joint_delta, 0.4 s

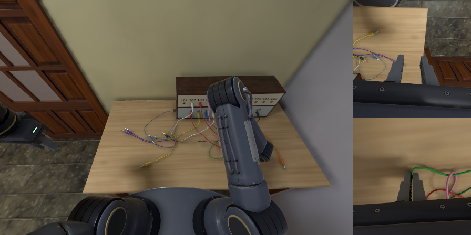R joints -21 66 -70 130 -71 -47 58, 349 -337 31, 26 0 -97, -1 100 0, 3. L joints -6 -26 -19 109 -26 86 -16, 241 390 384, 10 -1 -99, 4 100 -1, 29. Torso joints 586. Base. Head 0 52. Camera 47 1 773, 61 0 -79, 0 -100 0

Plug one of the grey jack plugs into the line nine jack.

R614489458514483428384498 L500500499502500498500500 T501 B500500500
